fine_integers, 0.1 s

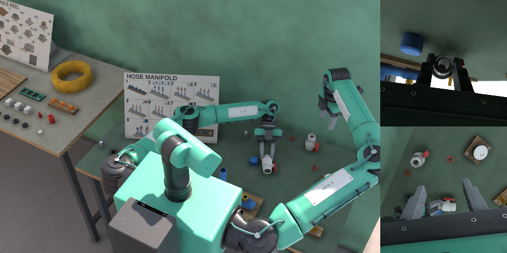R 701 -268 257, 1 0 -100, -73 -68 -1, 60. L 608 -80 36, -65 -28 -71, 41 -91 -1, 29. Base. Camera -550 -434 1443, 59 37 -71, 49 -87 -5
70093,-26774,25685,-28772,12558,-138,5950,60805,-8020,3645,27136,5825,-11220,2922,0,0,0

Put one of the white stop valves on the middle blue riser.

70057,-26778,25713,-28773,12557,-144,5950,61236,-7917,6541,27796,5761,-10151,9,3,-5,-1
